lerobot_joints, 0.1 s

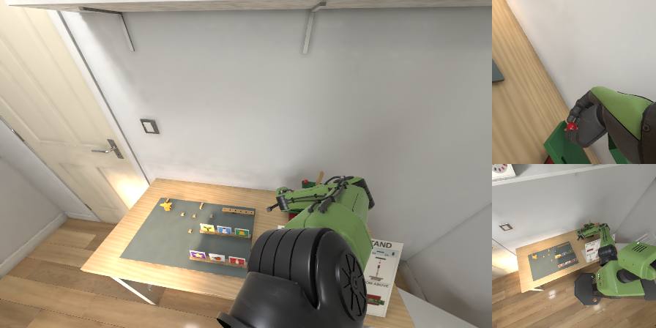R joints -43 65 80 -44 91, 199 -685 89, -22 -32 -92, 59 -79 14, 12, tips 15 32 124, 24 58 125, 6 60 125, -11 43 56. Torso joints 835. Base. Head -60 39. Camera 92 -75 822, 39 -68 -63, -87 -50 0
{"j1.pos": -43.3, "j2.pos": 64.5, "j3.pos": 79.9, "j4.pos": -44.5, "j5.pos": 91.2, "grip.pos": 13, "thumb_x.pos": 15.5, "thumb_y.pos": 31.9, "thumb_z.pos": 124.1, "index_x.pos": 24.1, "index_y.pos": 58.3, "index_z.pos": 124.9, "middle_x.pos": 6.1, "middle_y.pos": 60.4, "middle_z.pos": 125.5, "ring_x.pos": -10.8, "ring_y.pos": 42.7, "ring_z.pos": 55.5, "t1.pos": 835.5, "forward.pos": 0.0, "left.pos": 0.0, "turn_left.pos": 0.0, "pan.pos": -60.3, "tilt.pos": 38.8}

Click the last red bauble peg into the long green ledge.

{"j1.pos": -43.1, "j2.pos": 64.5, "j3.pos": 79.7, "j4.pos": -44.2, "j5.pos": 91.1, "grip.pos": 0, "thumb_x.pos": 16.6, "thumb_y.pos": 42.9, "thumb_z.pos": 121.1, "index_x.pos": 22.9, "index_y.pos": 51.6, "index_z.pos": 122.8, "middle_x.pos": 5.9, "middle_y.pos": 55.6, "middle_z.pos": 124.0, "ring_x.pos": -10.8, "ring_y.pos": 42.7, "ring_z.pos": 55.6, "t1.pos": 835.4, "forward.pos": 0.0, "left.pos": 0.0, "turn_left.pos": 0.0, "pan.pos": -60.2, "tilt.pos": 38.8}
